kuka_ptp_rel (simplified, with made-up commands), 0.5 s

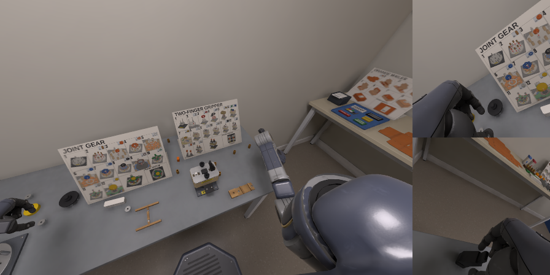R joints 61 32 -46 71 -15 -95 90, 402 -540 52, 0 0 -100, -35 -94 0, 19, tips 15 23 125, 15 70 126, 6 44 74, -10 41 66, -22 39 60. L joints 82 27 -37 116 38 -91 -14, 405 439 252, 17 3 -99, -97 -17 -17, 14, tips 15 -26 124, 15 -68 125, 7 -43 74, -10 -40 66, -22 -39 59. Torso joints 663. Base. Head -20 46. Camera 108 -28 725, 65 -24 -72, -34 -94 0

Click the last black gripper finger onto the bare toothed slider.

R: GRIP(8.2)
R: SET_thumb({thumb_x -0.6, thumb_y 7.9, thumb_z -0.1})
R: SET_index({index_x 0.1, index_y -8.8, index_z 0.0})
L: GRIP(14.5)
